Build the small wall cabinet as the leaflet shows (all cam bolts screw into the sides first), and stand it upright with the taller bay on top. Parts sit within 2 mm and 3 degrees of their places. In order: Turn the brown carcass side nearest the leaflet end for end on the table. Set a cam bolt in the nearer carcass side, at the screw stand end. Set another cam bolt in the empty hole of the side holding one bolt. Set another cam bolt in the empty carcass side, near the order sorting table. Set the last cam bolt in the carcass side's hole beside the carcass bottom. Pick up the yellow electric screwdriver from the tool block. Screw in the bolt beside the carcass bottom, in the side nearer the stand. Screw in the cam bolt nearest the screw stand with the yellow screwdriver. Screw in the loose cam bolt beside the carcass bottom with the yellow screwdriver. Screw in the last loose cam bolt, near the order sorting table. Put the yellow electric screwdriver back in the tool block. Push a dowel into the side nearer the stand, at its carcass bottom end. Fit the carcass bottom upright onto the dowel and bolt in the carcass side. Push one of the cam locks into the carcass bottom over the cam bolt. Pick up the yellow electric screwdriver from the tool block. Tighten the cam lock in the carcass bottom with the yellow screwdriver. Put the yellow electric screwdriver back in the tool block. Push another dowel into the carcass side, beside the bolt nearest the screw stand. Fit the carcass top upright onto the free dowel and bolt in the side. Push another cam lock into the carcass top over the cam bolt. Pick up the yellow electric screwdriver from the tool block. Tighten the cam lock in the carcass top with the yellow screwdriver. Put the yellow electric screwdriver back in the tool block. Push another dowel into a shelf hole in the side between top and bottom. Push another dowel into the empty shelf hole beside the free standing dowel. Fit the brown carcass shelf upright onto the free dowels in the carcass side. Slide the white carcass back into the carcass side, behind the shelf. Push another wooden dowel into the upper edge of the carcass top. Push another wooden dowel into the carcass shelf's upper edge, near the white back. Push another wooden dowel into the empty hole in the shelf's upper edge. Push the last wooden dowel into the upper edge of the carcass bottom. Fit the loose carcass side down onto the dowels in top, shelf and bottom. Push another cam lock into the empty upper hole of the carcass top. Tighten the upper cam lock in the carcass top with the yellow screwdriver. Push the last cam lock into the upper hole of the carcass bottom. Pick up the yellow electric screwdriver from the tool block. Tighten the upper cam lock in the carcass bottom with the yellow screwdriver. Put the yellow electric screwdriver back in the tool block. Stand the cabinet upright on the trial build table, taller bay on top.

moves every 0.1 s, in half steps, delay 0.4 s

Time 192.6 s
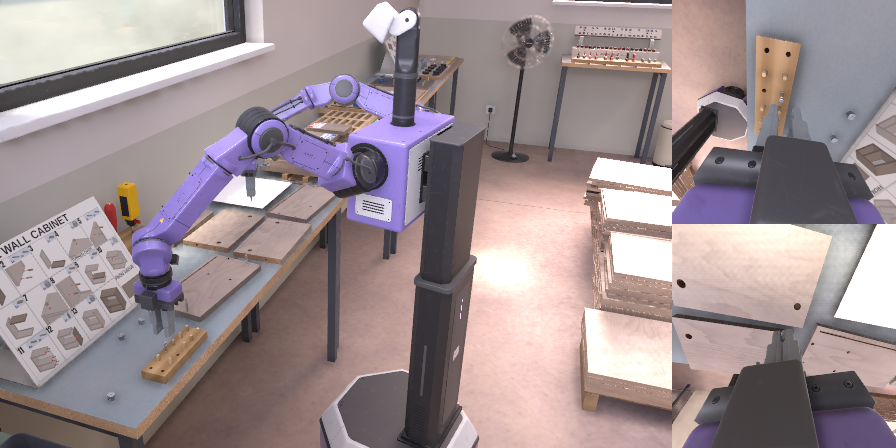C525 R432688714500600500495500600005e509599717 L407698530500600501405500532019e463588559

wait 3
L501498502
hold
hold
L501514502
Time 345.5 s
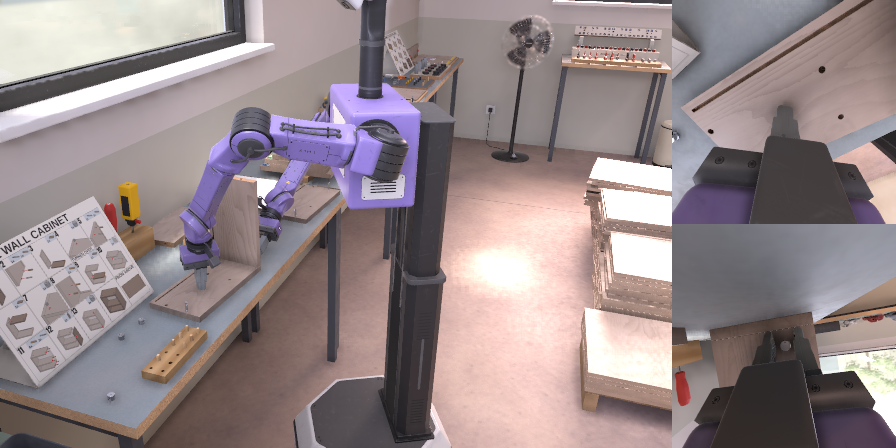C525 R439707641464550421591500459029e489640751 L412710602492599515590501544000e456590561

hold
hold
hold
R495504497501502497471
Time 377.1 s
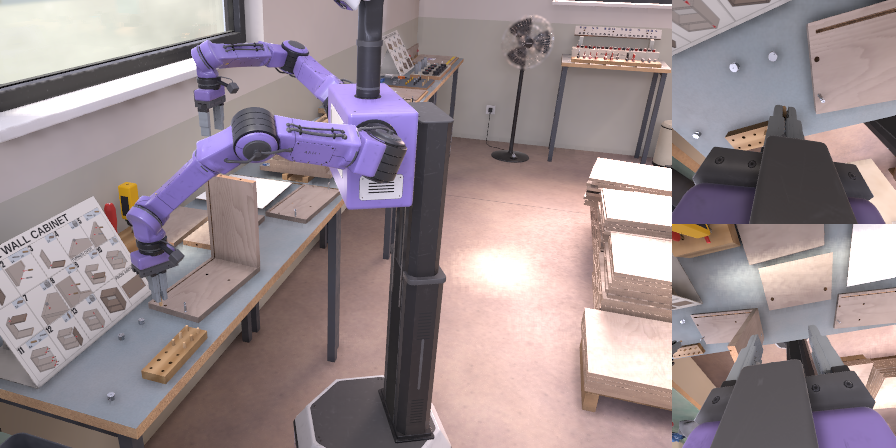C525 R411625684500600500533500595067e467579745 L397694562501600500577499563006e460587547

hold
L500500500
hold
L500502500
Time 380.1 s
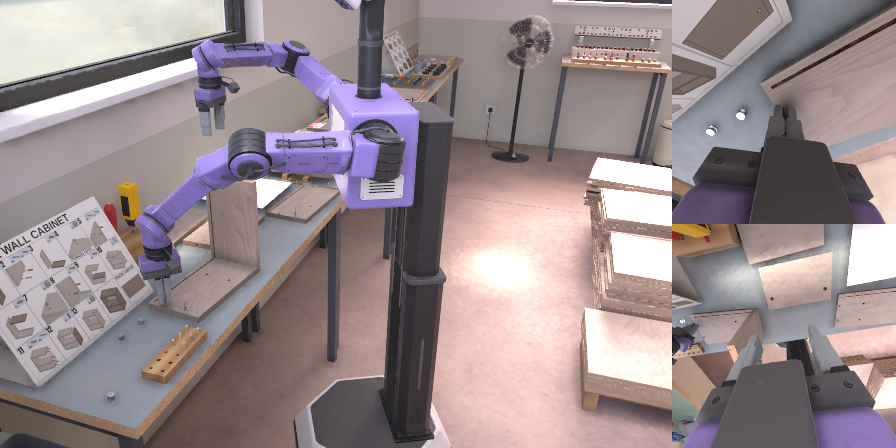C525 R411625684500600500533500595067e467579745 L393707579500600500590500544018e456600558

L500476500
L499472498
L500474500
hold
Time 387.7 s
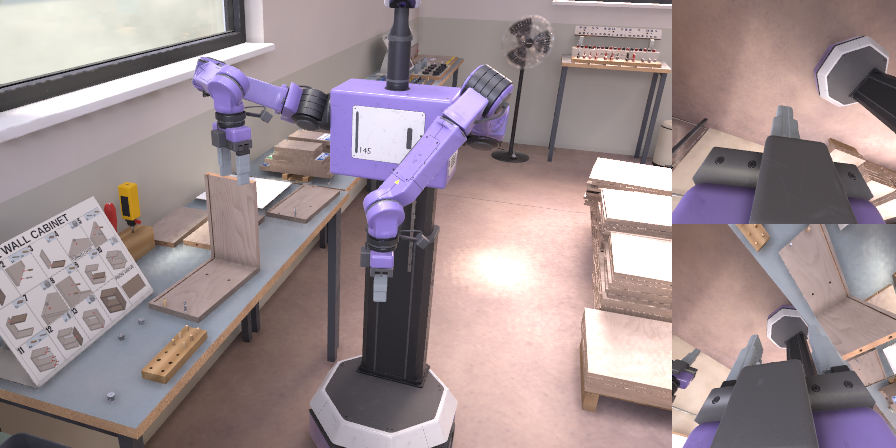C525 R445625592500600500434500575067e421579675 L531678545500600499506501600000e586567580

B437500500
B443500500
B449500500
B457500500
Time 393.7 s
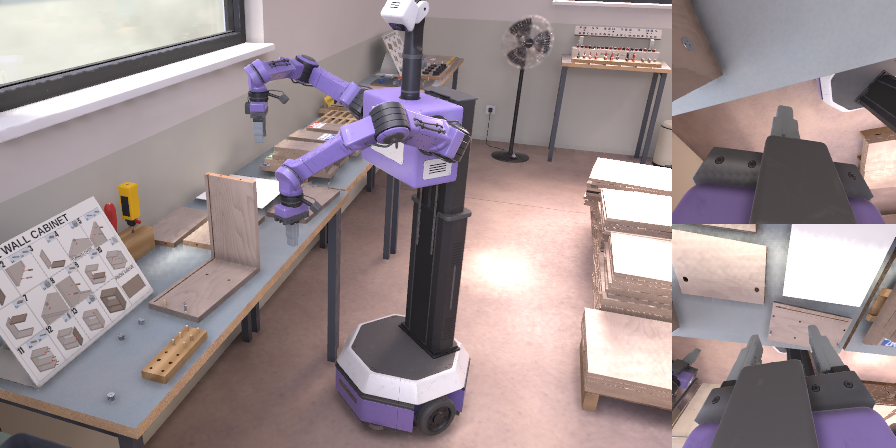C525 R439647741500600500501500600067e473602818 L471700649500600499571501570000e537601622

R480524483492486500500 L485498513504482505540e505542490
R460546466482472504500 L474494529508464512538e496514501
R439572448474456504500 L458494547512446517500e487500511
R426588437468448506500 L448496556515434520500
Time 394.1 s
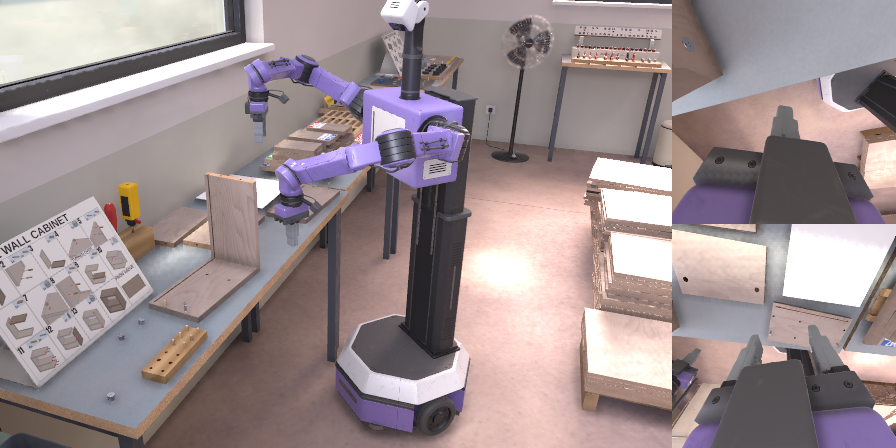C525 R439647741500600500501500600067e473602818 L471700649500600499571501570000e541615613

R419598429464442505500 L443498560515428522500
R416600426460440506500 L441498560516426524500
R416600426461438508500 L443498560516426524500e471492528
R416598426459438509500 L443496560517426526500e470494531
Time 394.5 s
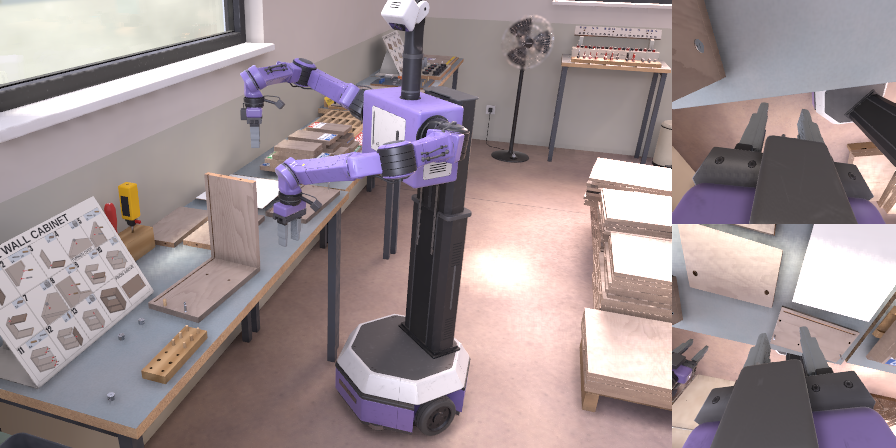C525 R433653736499600492487508599044e470606816 L467700653494600502557502582044e541621613

R418598427461438508500 L443496560517426526500e464494539
R418598427461440508500 L443496558517424526500e460492546
R424594432463442508500 L443498558518424524500e458492553
R430586436464448507500 L444498555519424526500e456492560
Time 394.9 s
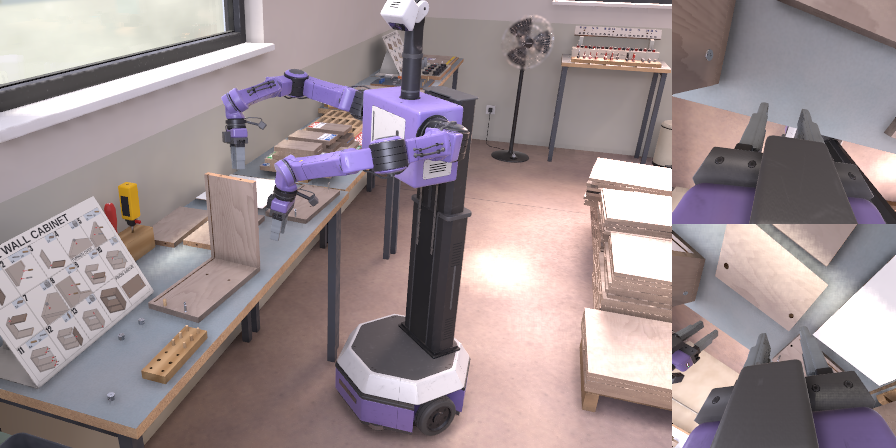C525 R417673722505595468450530581044e462617806 L456699664476597505511498599044e534619618

R444570448471458507500 L444498555517424526500e458492566
R461552462479470507500 L446496555517424526500e455500575
R481530479487482504500 L448494554516424524500e456506581
R493512490 L450496554516426524500
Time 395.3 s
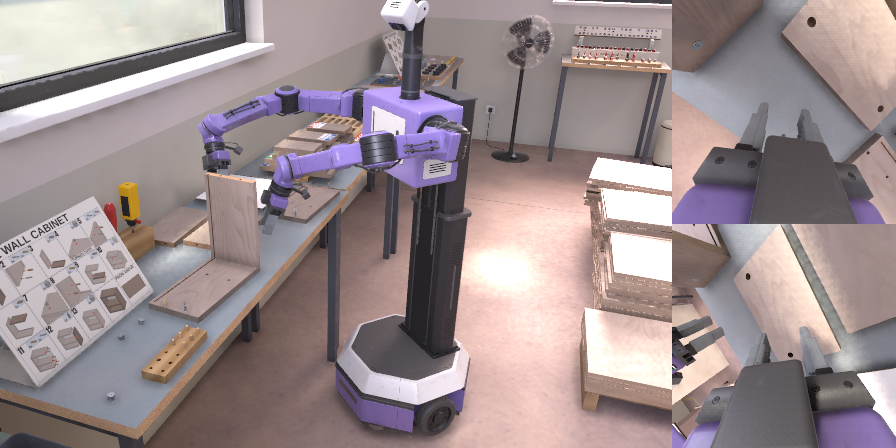C525 R405687711516587453427542554044e458628793 L447699673462593500473489595044e529618625

L452496553516428524500e463518589
L454498548515434522500e470530583
L464498539512446519500e478530570
L475498527509460514500
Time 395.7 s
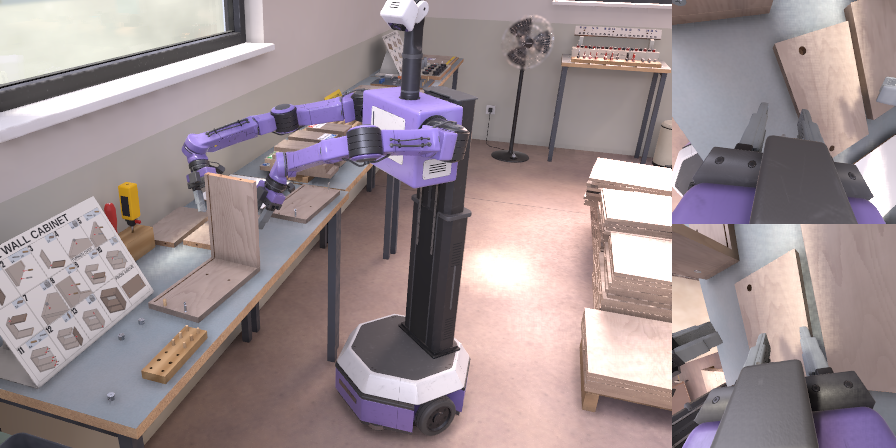C525 R397698704525580445416546529044e458638770 L436698684450586487433471568044e519618641

L486498515505476509500
hold
hold
hold
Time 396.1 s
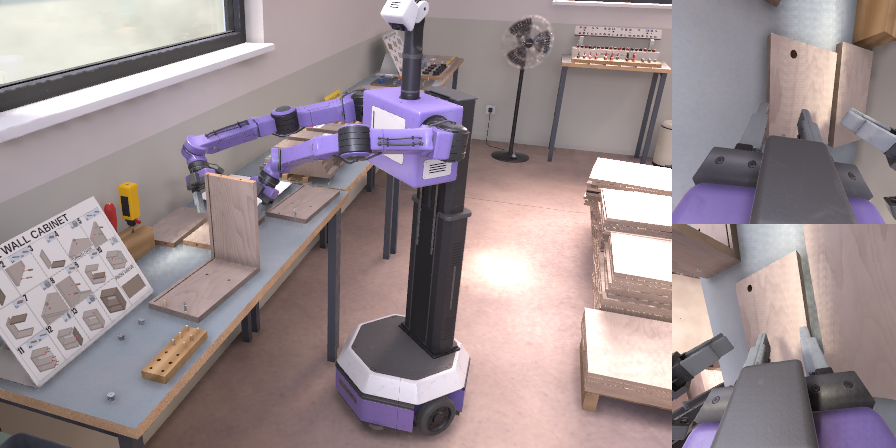C525 R397698704525580445416546529044e458638770 L429698691447581476418458539044e515622652

R500520500 L502520499
R499540503 L503538501
R501550502 L501548502
R500542500 L499542503
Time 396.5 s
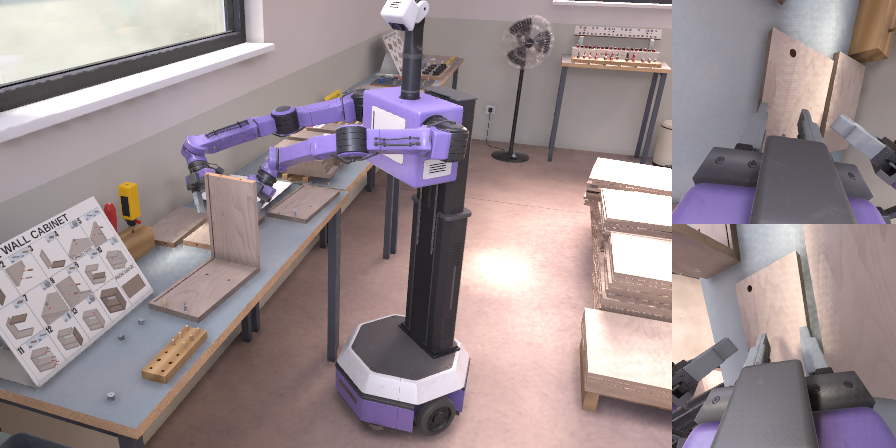C525 R397698704524580445416546529044e458638770 L427698693447580472416454529044e514623656

R500534500 L500534500
R500528500 L502528499
R505520496 L496520501
R511512494 L489512504
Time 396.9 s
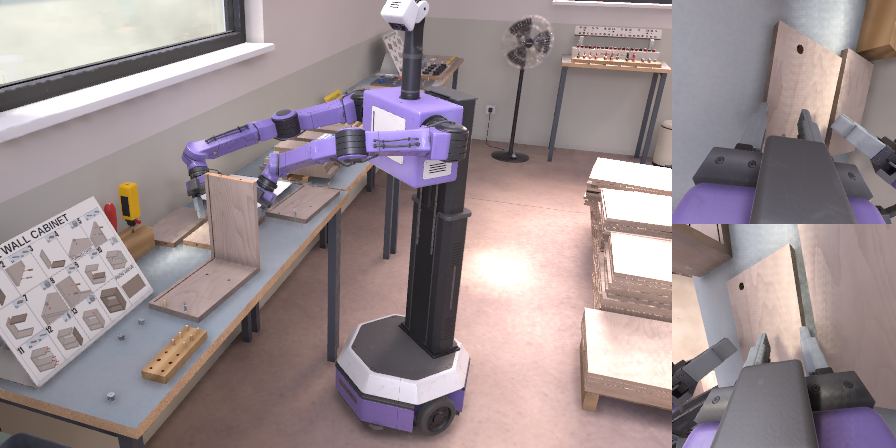C525 R397704704525580445416546529044e459641767 L427704693447580472416454529044e514625658

R517506495 L483504505
R523504493500500500500 L479500507500500500500
L479500507
R522504489
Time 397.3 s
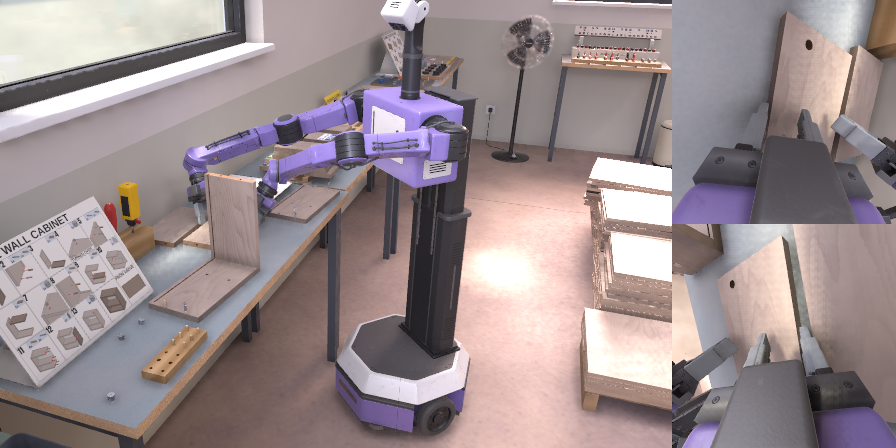C525 R397708704524580445416546529045e461644760 L427709693447580472416455529045e514628659

hold
R522504485498498492507 L485496505502500508506
hold
hold
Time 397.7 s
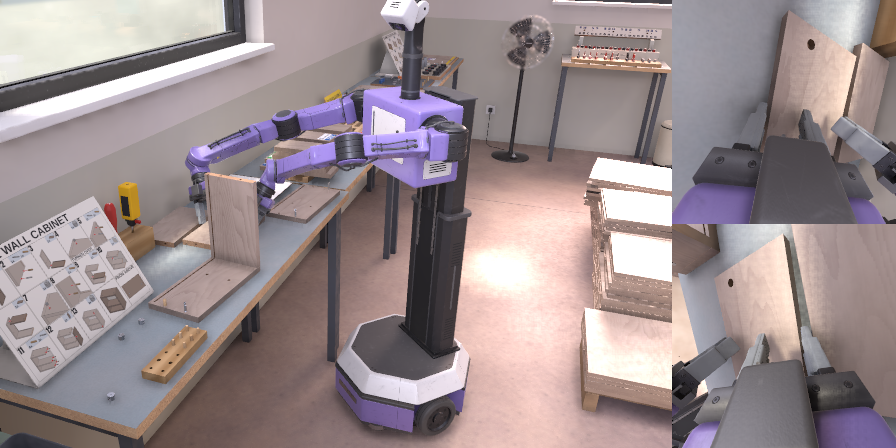C525 R397708705521581446415542531048e458642771 L426709694450582471414458530047e514630662

hold
R521500487 L485492505
R519494488 L485488505e501502496
R519486488 L487478504
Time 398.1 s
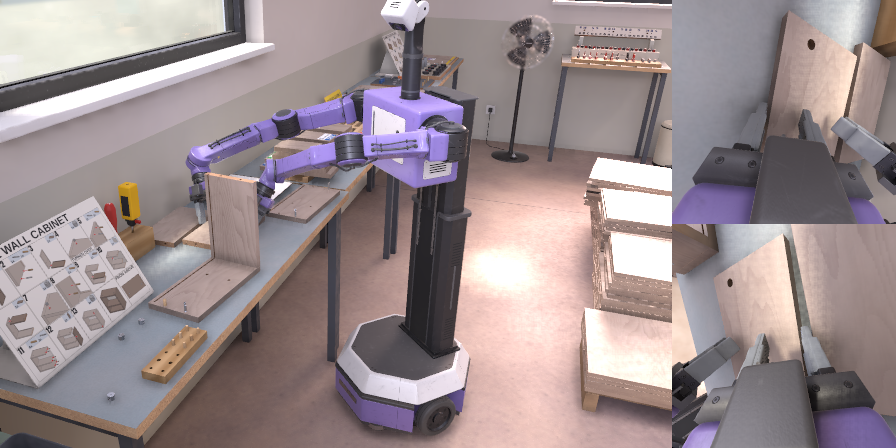C525 R397709705520582446415542531048e458642772 L426709694450582471414459530047e513630663

R520478485 L487472504
R522480485 L489472504
hold
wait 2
R520492485 L487484504
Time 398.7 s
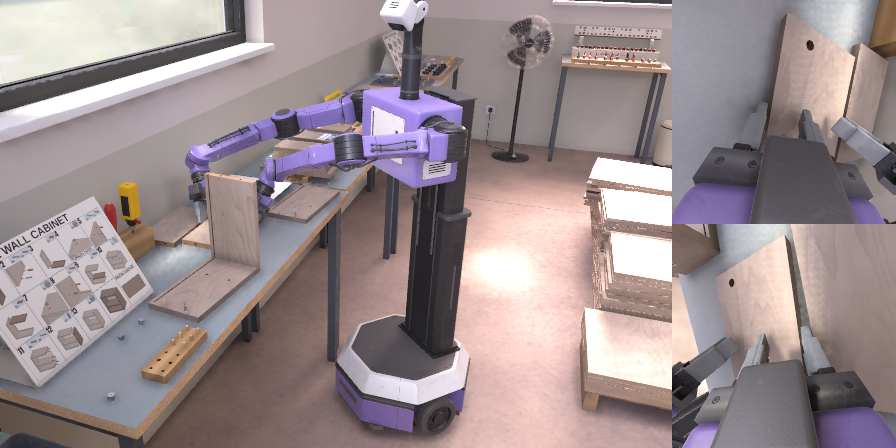C525 R397707705521582446415542531048e458641773 L426708694450582471414458530047e514630661

R521482487 L487474504
R524470488498502492500 L490464501503506510500
R528466489498508492500e497490543 L491460497503512510500
R532470490496516493500 L493464492504518507500
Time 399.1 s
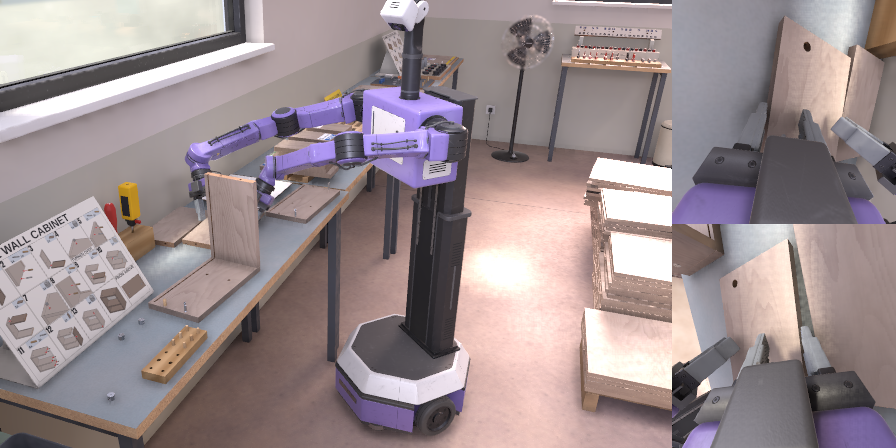C525 R397706705521582446415542531048e458640774 L426706694450582471414458530047e514629661

R535478491496520493500 L493470492504522507500
R537484492496524493500 L495478491504526507500e512486450
R540490494496526493500 L497484490504528507500e512492450
R544494492496528493500 L498488488504530507500
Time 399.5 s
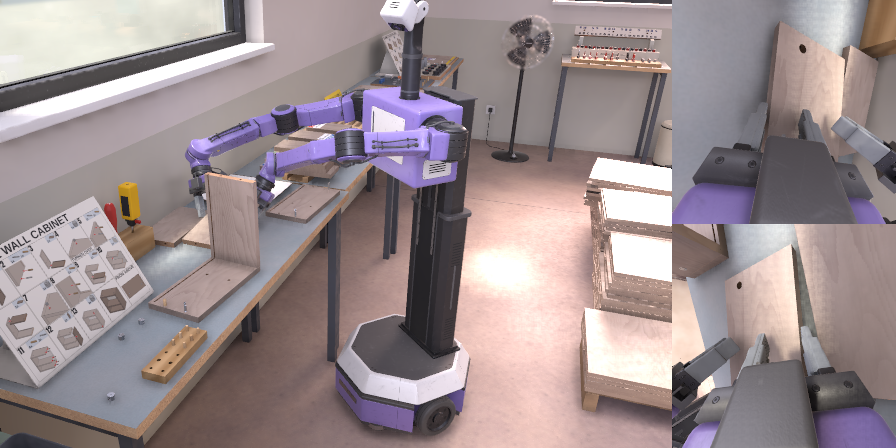C525 R398701705519582446416542535048e457638780 L426702693448581473416458534047e514625657

R548496491496530493500 L498490488504534507500
R548496491496532493500 L498490488504536507500
R549496491494534494500 L499492490504536507500
R549498491494534494500 L499492490504536507500
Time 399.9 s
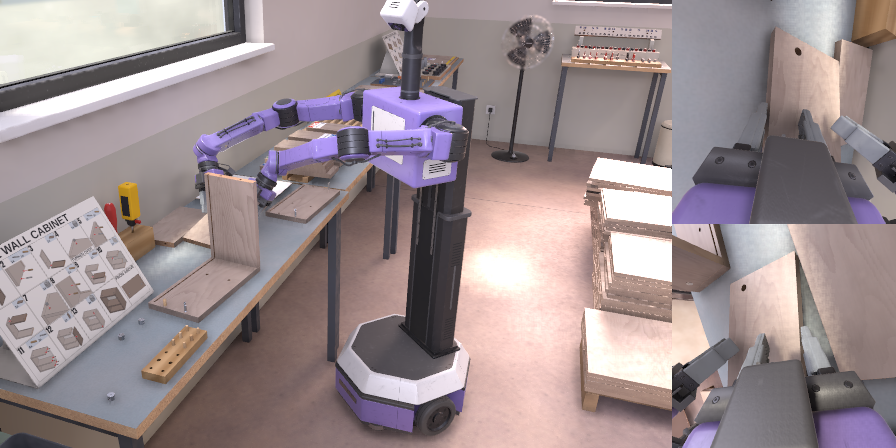C525 R401699706510582443422542547048e458635792 L427700690445582481421458545046e516622648

R549496489494532494500 L500492492506536506500e519508454
R548496487494530494500 L498492494506534505500e520510458
R548496487494528494500 L499492498506532505500
R546496486494526495500 L500492500506530505500
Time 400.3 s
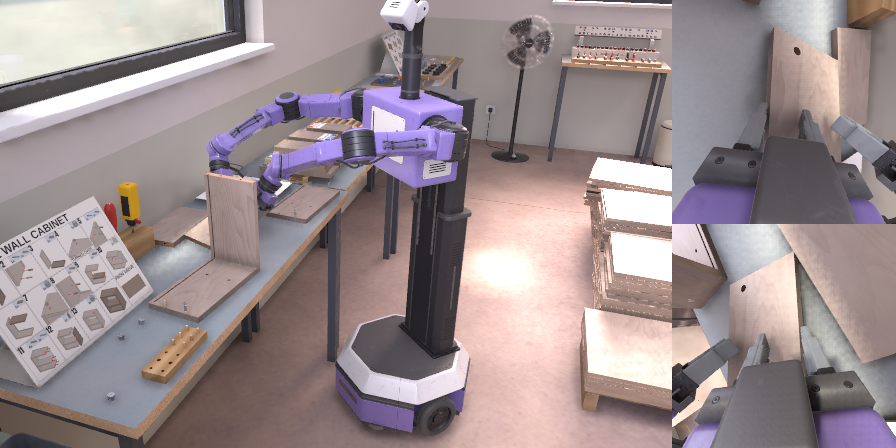C525 R405699707499582442432542560048e459632800 L429699687443582491431458559046e519621642

R543494484492524496500 L501492504508528504500
R541494483492522496500e504490511 L502492506508526504500
R539494484492522496500e503496510 L502492506508524504500
R537494484494520495500e504494507 L500492506508522504500
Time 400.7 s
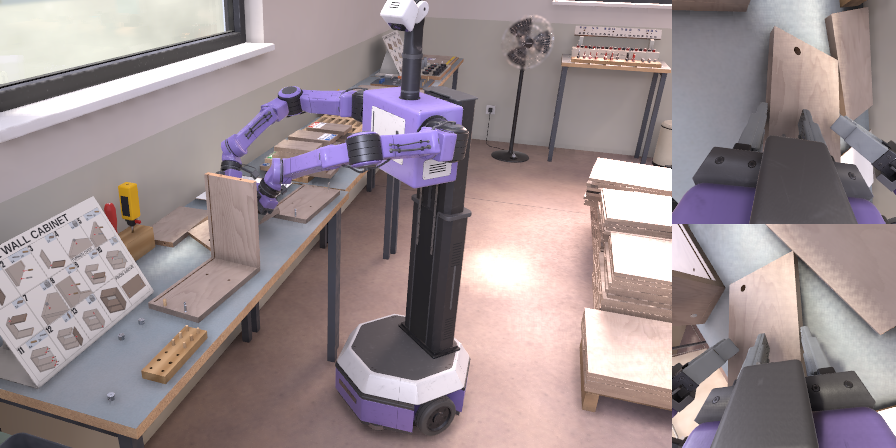C525 R411699708488582443445542572047e461628806 L430699683442582503444458571046e522622634

R536494482492518496500 L500492508508520504500
R534494483492518496500 L501492510508520504500
R534494481493516498500 L503492510508520504500
R534494481493516498500 L504494511508520504500
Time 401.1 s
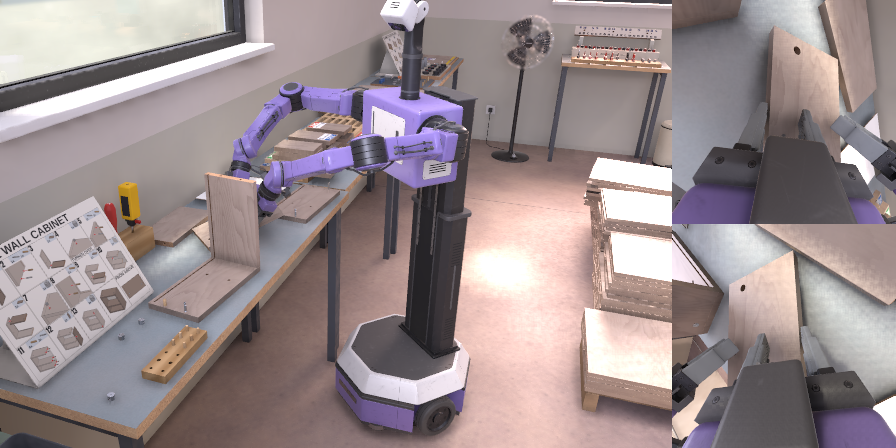C525 R416699708480581446456542579047e462626808 L431699681443582511455458579046e525622630

R533494479493516498500 L504494511508518504500
R534494481492516496500 L504494511507518502500
R532494482492516496500 L504492513507518502500
R532494482491516499500 L504492513509520501500
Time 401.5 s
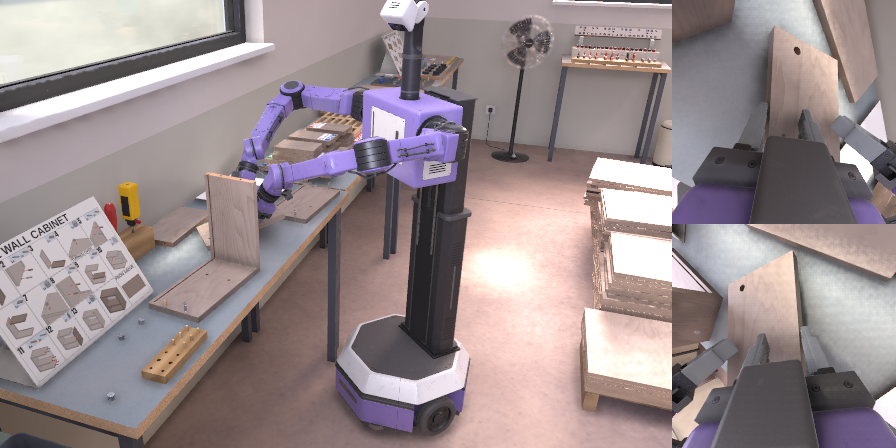C525 R420699708474582448466542584047e463624809 L431699679445582518465458583046e527623627

R531494480491516499500 L506494513509520503500
R533494479491516499500 L506494513509518501500
R533494479493516498500 L508492512507518502500
R533494479493516498500 L509494514507518502500
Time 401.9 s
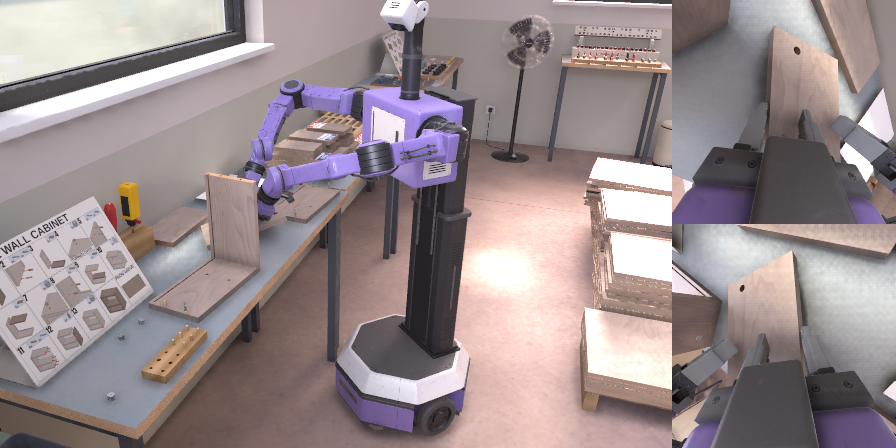C525 R424699707468582452476542588047e463624809 L433699678448582524474458587046e529625624

R531492480491514499500 L509494516507518502500
R523492480491510499500 L505494517509514501500
hold
R510492484
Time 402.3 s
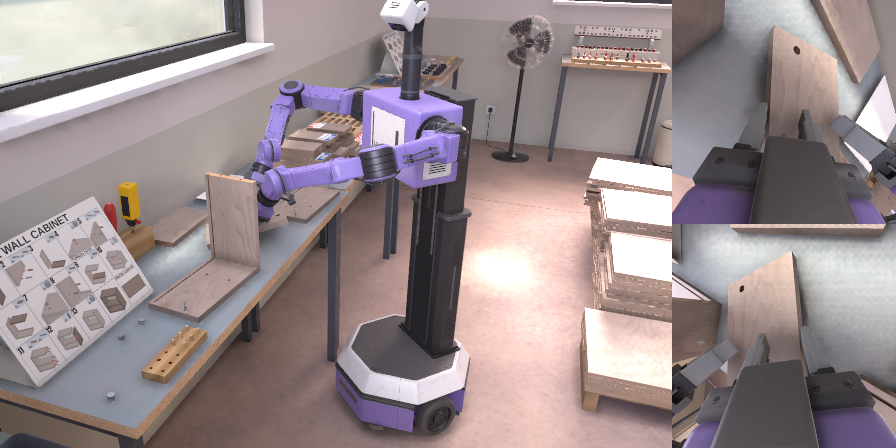C525 R428699706463581455484542589047e462624808 L434699676450582529482458589046e530626622

hold
hold
R515492483492504500500 L506494519507508502500
R525492480492512500500 L512494517507514502500
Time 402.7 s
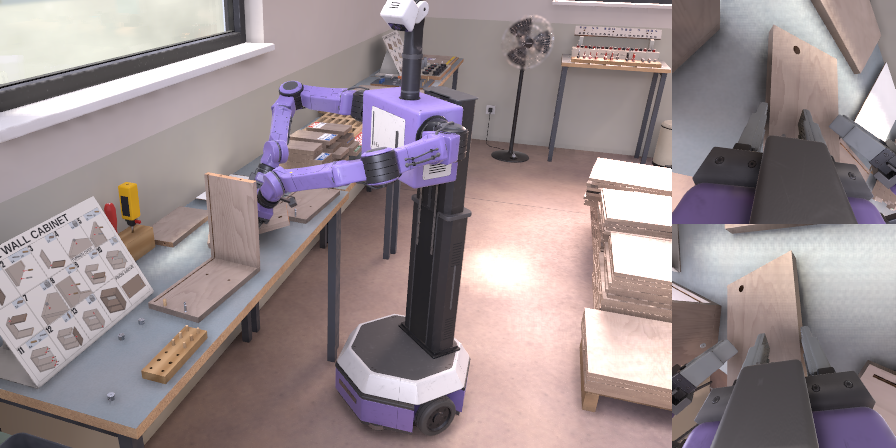C525 R431699706460582458491542590047e462624807 L435699675452582533489458590046e532628621

R535492477492516500500 L515494514509520501500
R536492476491518499500 L515496514508522500500
R540492475492518500500 L517494514508522500500
R542492474492520500500 L519496513508524500500
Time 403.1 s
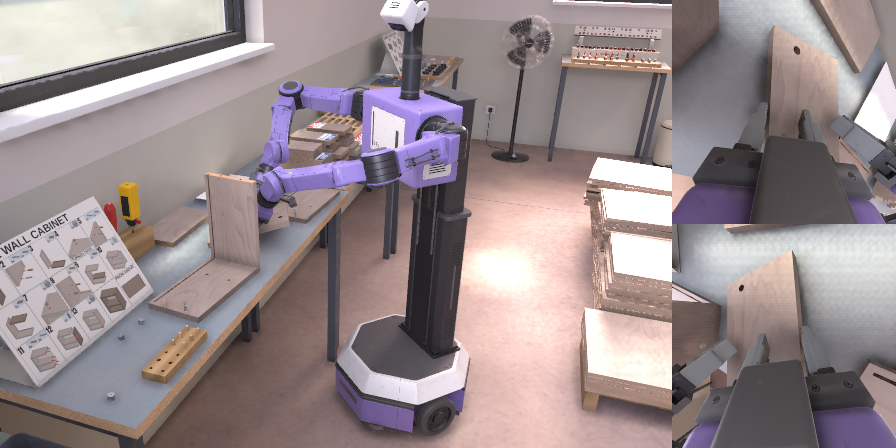C525 R431699706460581458491542590047e462624807 L435699676453582533490458590046e532628621

R546492473492522500500 L523494512509524501500
R547492470492522500500 L526494511509524501500
R551492469492522500500 L533496511508524500500
R555492468492522500500 L537496509508524500500e520524485
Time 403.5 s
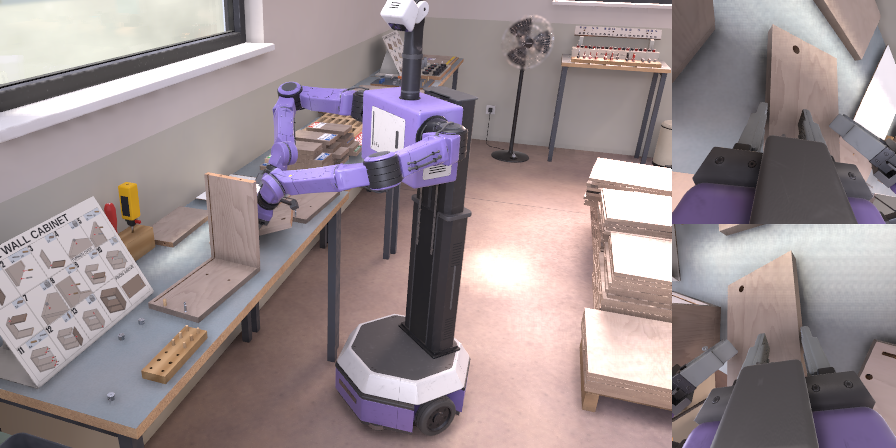C525 R437699704455581463502542591047e460625802 L437699674457582539501458591046e534631618

R554492466492520502500e489512447 L540496508508524498500e520524485
R554492466492516502500e492534454 L540496508508520498500
R550494465492514502500e500586475 L543496510508518498500
R547492468490512503500e516636491 L543496510508514500500
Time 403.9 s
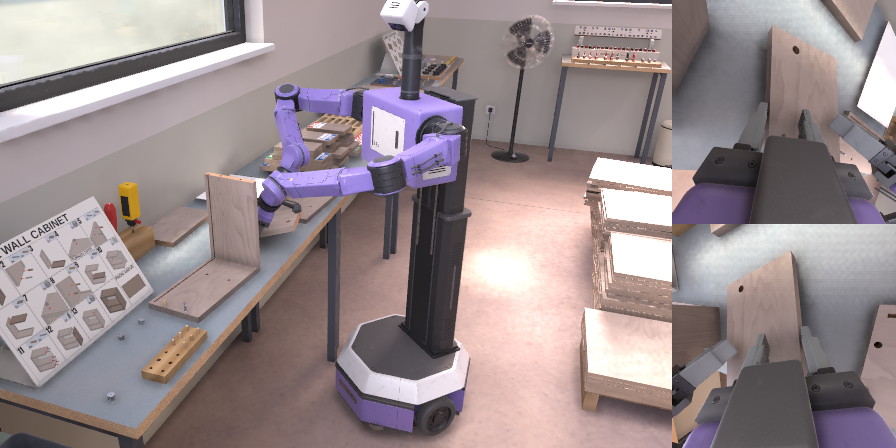C525 R446699702451582470515542590047e458625795 L441699672463582544513458590046e537633616

R543492470490510503500e535668497 L543496511508514500500
R538492473490510503500e553670494 L542498512508512498500
R530494476e555640489 L540500513
R524498478491506505500e548604487 L536502514510506497500
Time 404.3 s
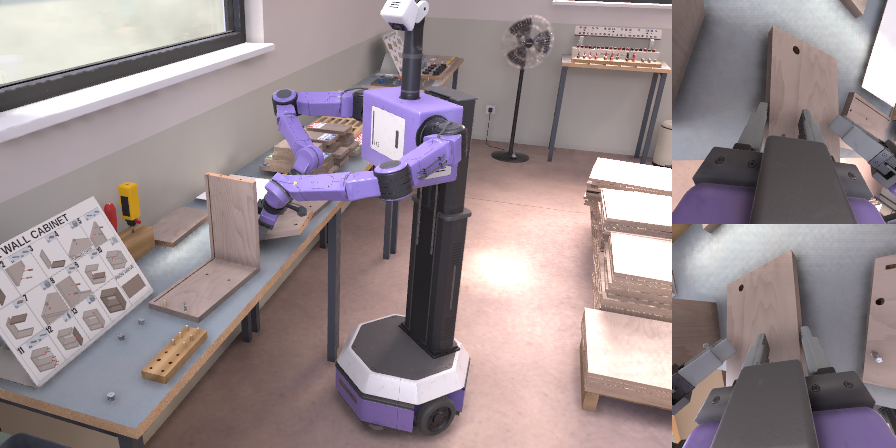C525 R454699699448582475523541588048e457630789 L447699669467582547522458588046e541635613

R521500479491504505500e539574485 L532504515510506497500
R521500479e535558485 L530504516
R521500479e533550485 L530504516
R521500479490502503500e533544485 L530506516
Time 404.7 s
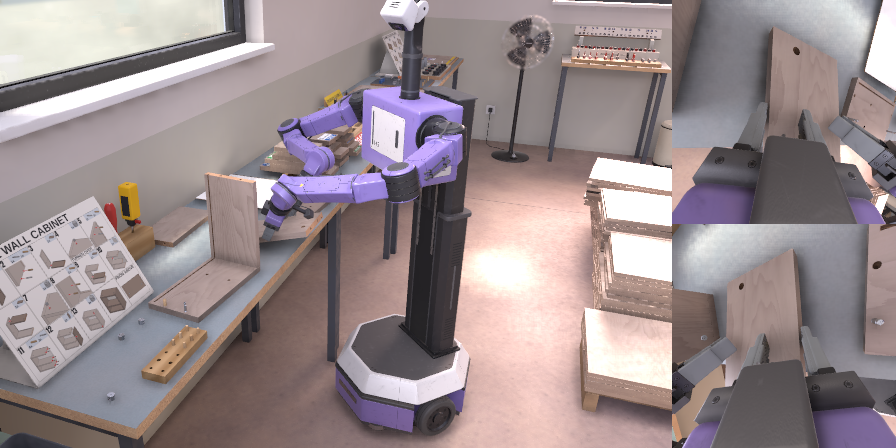C525 R463700696447582478528541587048e466662787 L453699667470582549527458587047e546635609

R517502482e527534487 L528508516
R512504484e520524491 L524512517508504498500
R506510486490502503500e516518497 L519516521
R500512487e515516500 L514518523
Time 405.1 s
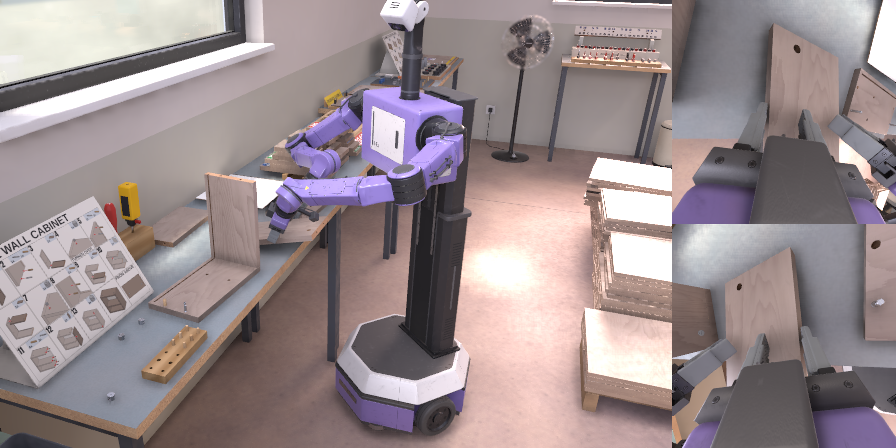C525 R466701694447582478529541586048e470669785 L457700666470582550528458586047e549636608

R498514488e515514502 L510520524
R498514488e516514503 L509520522
R498512486e516514503 L509518522
R498512486e516514503 L509518522
